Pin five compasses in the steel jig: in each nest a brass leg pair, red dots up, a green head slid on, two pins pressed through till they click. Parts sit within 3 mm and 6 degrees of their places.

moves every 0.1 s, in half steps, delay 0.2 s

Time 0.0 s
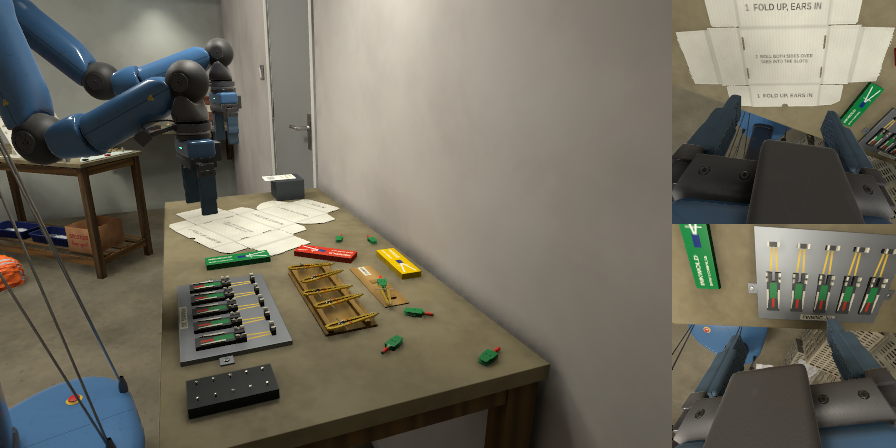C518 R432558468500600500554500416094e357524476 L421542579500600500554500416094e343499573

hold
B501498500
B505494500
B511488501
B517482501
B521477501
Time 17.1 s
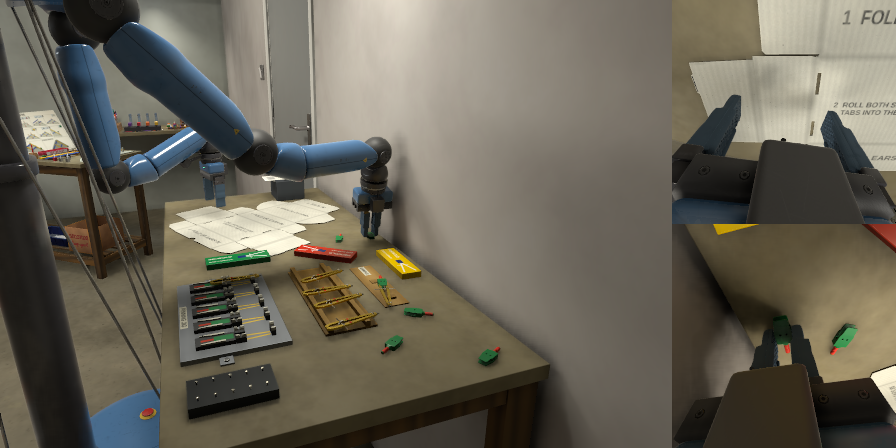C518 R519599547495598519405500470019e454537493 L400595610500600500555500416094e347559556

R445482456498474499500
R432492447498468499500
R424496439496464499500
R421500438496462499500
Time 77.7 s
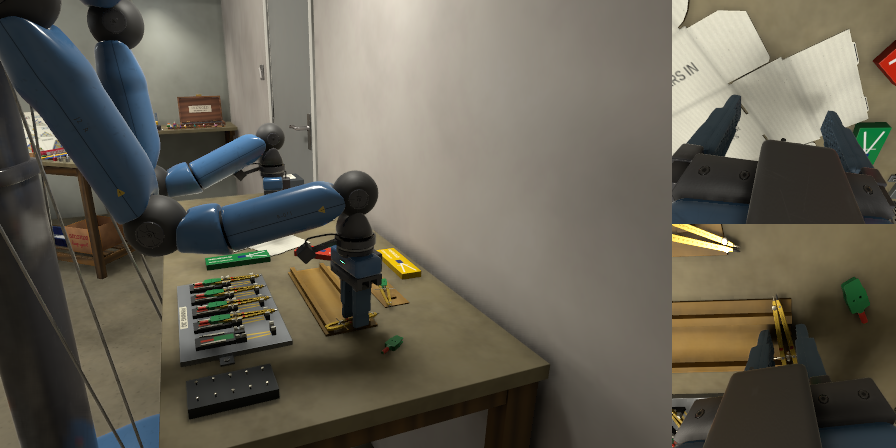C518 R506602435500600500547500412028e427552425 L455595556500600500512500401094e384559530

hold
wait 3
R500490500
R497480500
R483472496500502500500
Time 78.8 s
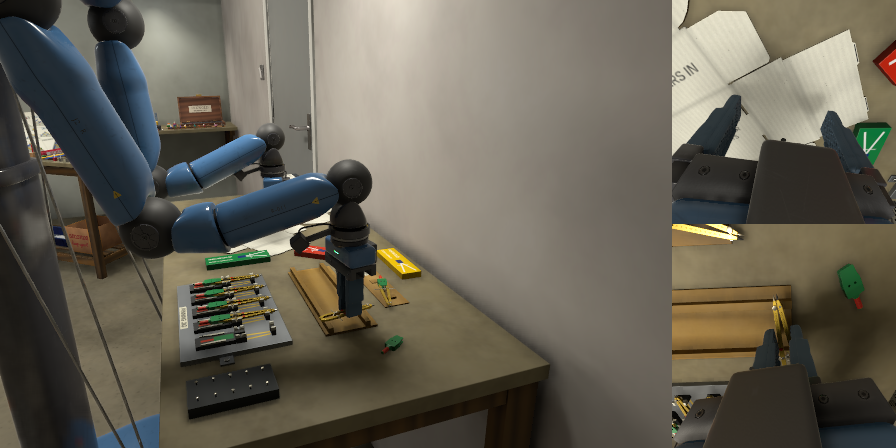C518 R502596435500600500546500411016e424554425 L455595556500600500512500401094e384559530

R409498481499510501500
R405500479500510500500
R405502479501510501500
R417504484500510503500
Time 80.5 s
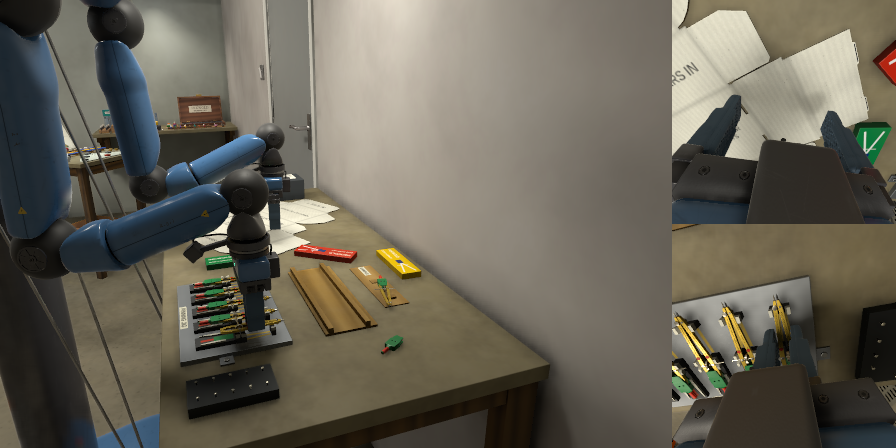C518 R463599427500600500532500405016e385559420 L455595556500600500512500401094e384559530

hold
hold
hold
hold
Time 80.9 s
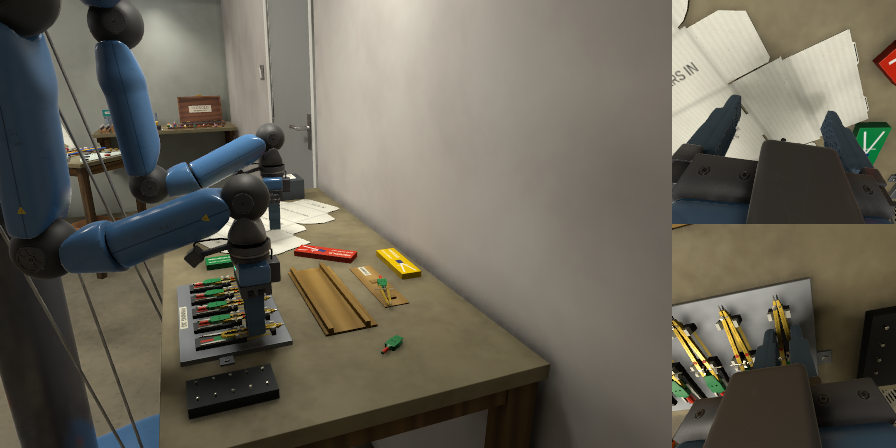C518 R463601427500600500532500405020e385559420 L455595556500600500512500401094e384559530

hold
hold
R517482498500494500500
R536466494500490500503
R556470492500486500500
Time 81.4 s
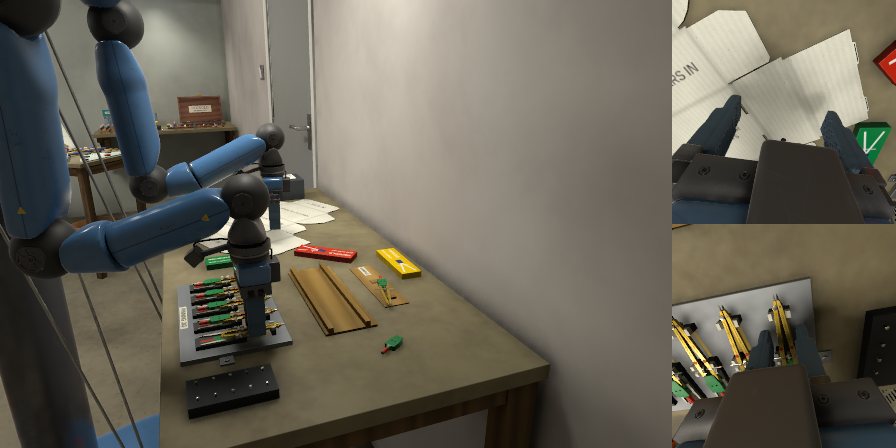C518 R464599427500600500534500406027e387560421 L455595556500600500512500401094e384559530

R572482493500480500500
R588490489500476500500
R598494488500474500500
R602496487500472500500
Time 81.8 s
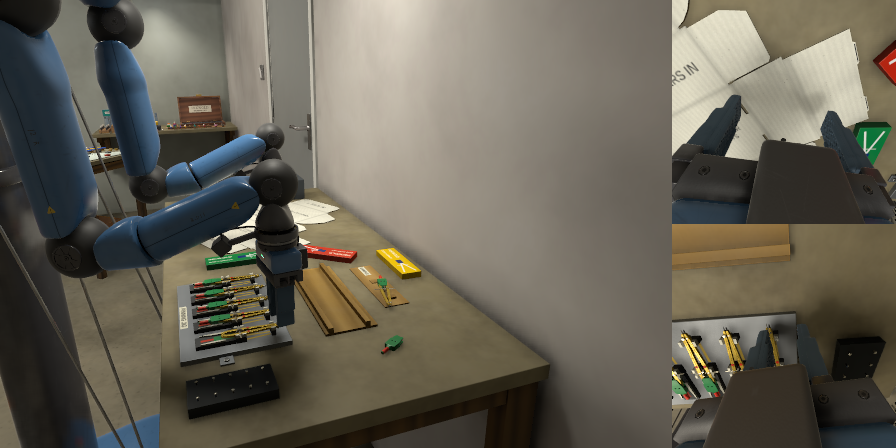C518 R480595425500600500547500412030e403559421 L455595556500600500512500401094e383559530

R604498489500472500500
R604500489499472499500
R601502488500472497500
R585508489501476499500
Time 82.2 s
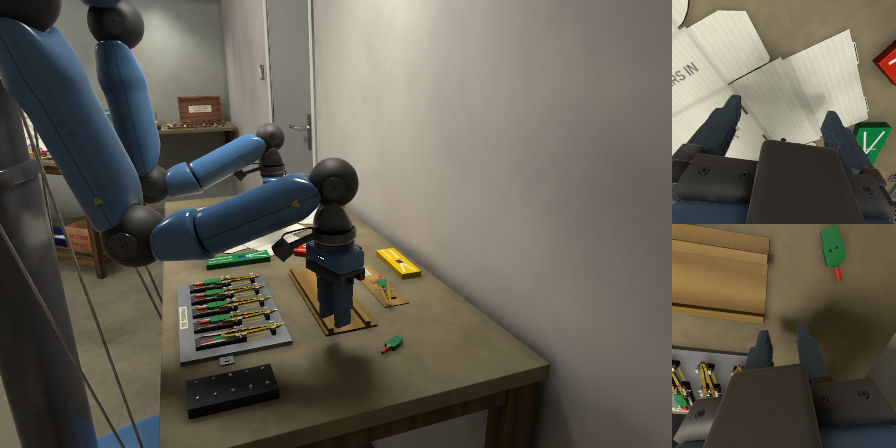C518 R503594422499600500565500424030e425553421 L455595556500600500512500401094e384559530

R568514491499482499500
R548522493499488499500
R531526498500492497500
R514518501500496497500
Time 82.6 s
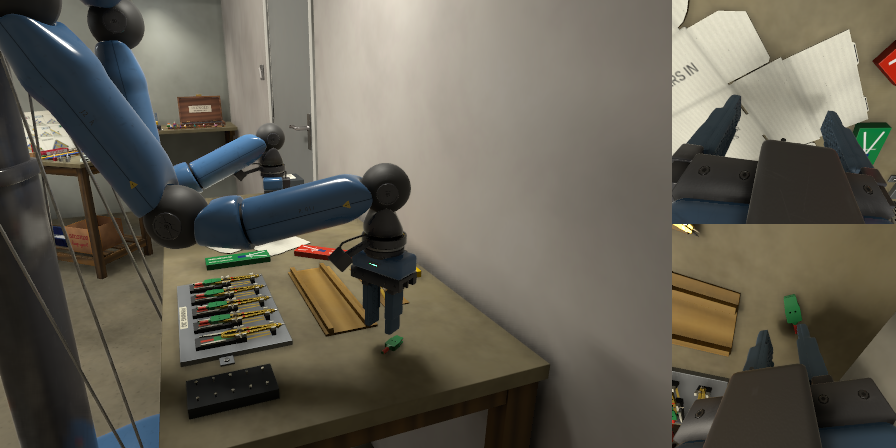C518 R519598420499600500576500435030e439546421 L455595556500600500512500401094e384559530

R503506500
R499500499500500500500
hold
R500502500
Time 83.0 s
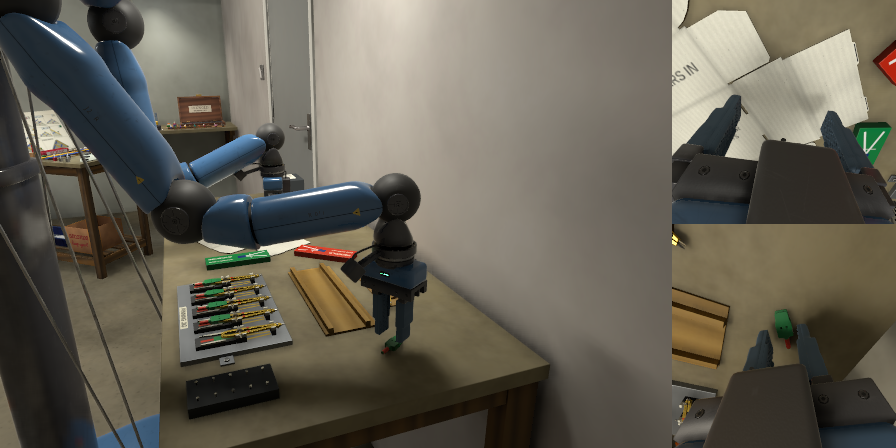C518 R521600420500600500577500436030e441546421 L455595556500600500512500401094e384559530

R500512500
R500520500
R500520500
R500514500
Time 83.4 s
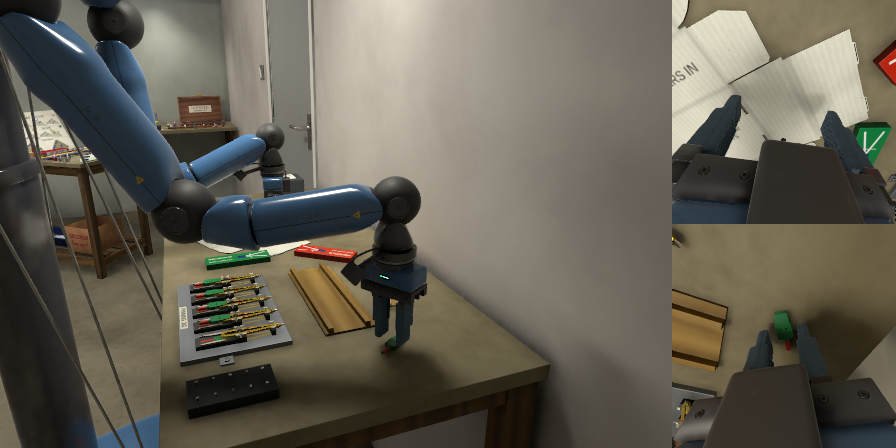C518 R521603420500600500577500436030e441545421 L455595556500600500512500401094e384559530

R500506500
hold
R499500501500500500481
hold
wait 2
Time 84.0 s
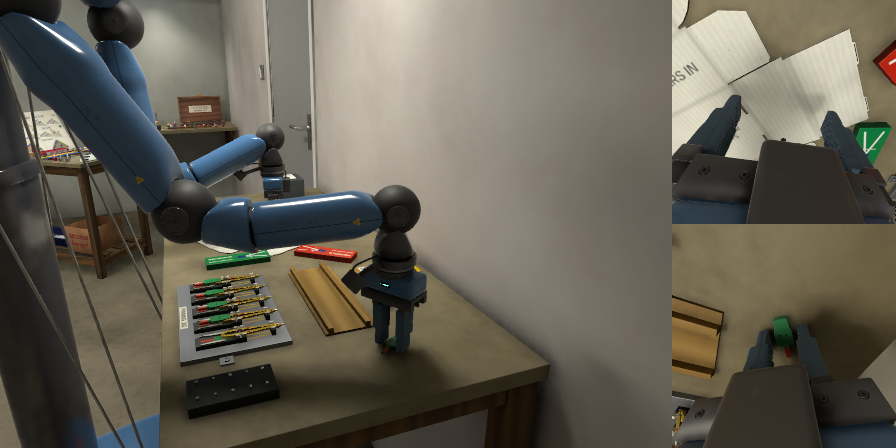C518 R521605420500600500577500436030e441546421 L455595556500600500512500401094e384559530

hold
hold
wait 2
R500484500500500500490
R497470500
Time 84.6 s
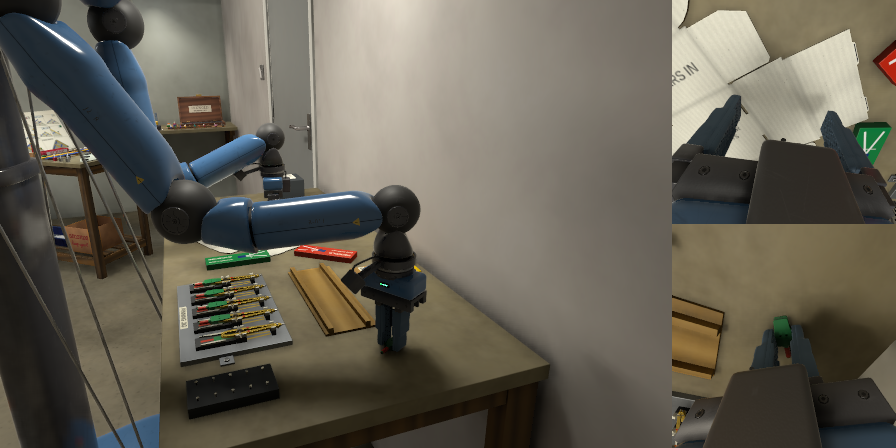C518 R521605420500600500577500436019e441546421 L455595556500600500512500401094e384559530

R483462499500502500500
R465462497500506500500
R445470499500512500500
R429482500500514500500
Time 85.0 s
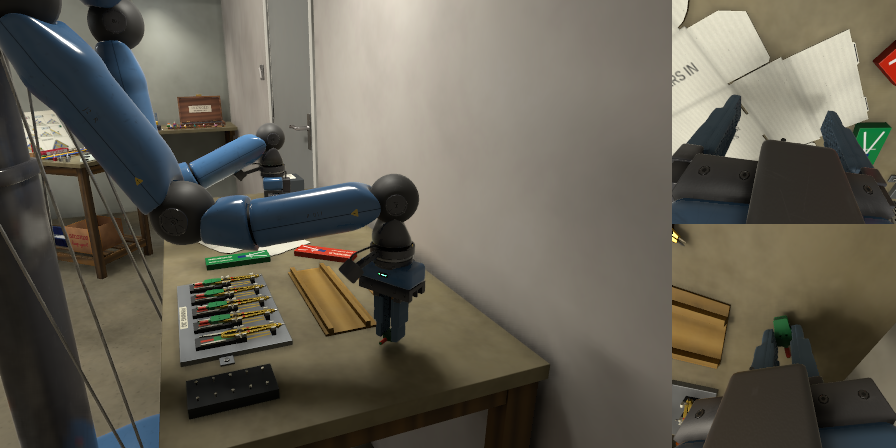C518 R519599420500600500577500436019e439546421 L455595556500600500512500401094e384559530

R412490499501516501500
R401496499501520501500
R398500499499520501500
R397500497499520501500
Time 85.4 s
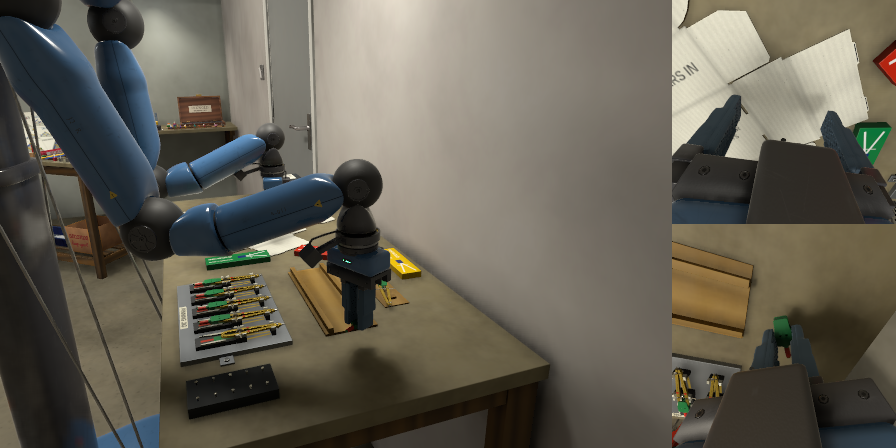C518 R501594420501600500568500427019e420555421 L455595556500600500512500401094e384559530

R397500497501520501500
R398502499501520501500
R397502500499520501500
R397502500499520501500
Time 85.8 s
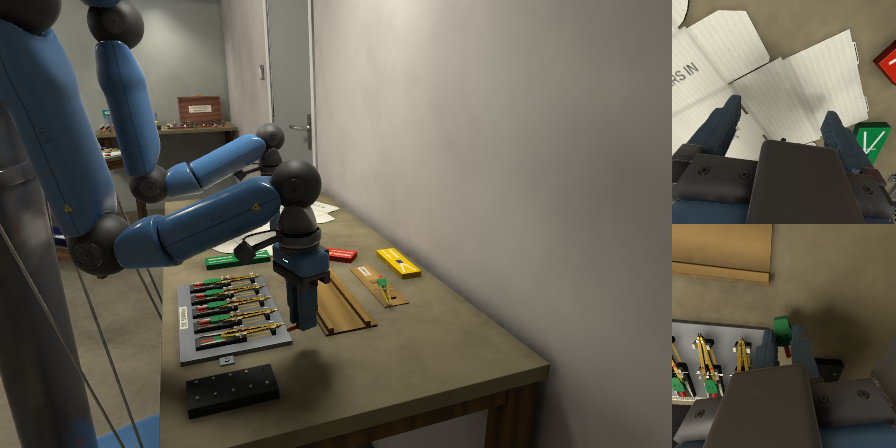C518 R478594419501600500556500417019e399559421 L455595556500600500512500401094e384559530

R398500499501520501500
R402500497501520501500
R415504499500518500500
R432508500500514500500
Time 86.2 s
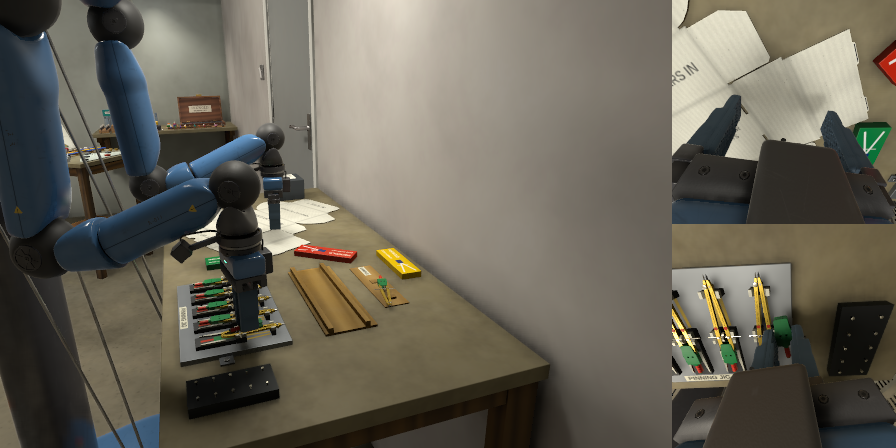C518 R458594419500600500544500410019e382559421 L455595556500600500512500401094e384559530

R453510500501508501500
R469510499501506501500
R486506499
hold
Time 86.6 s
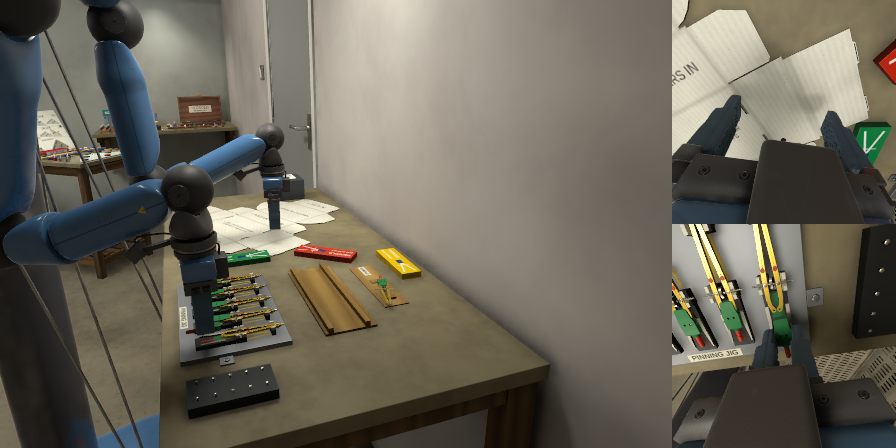C518 R442596419500600501534500406019e363555422 L455595556500600500512500401094e384559530

R500500500
hold
R500502500
R500510500
R500518500
